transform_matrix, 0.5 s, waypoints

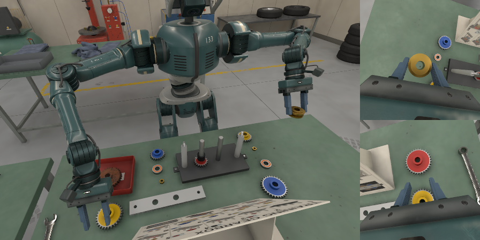R 591 -419 889, 51 0 -86, 1 -100 1, 47. L 395 335 1009, 53 -1 -85, 0 -100 1, 56. Base. Camera 873 -216 1443, -77 14 -62, 21 98 -3
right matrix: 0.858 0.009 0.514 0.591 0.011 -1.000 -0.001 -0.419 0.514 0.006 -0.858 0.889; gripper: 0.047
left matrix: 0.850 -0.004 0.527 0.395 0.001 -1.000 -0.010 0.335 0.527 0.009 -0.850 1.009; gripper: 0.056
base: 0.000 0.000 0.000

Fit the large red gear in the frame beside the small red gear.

right matrix: 0.856 0.008 0.518 0.687 0.011 -1.000 -0.004 -0.417 0.518 0.009 -0.856 0.875
left matrix: 0.849 -0.004 0.528 0.395 0.001 -1.000 -0.010 0.335 0.528 0.009 -0.849 1.010; gripper: 0.046
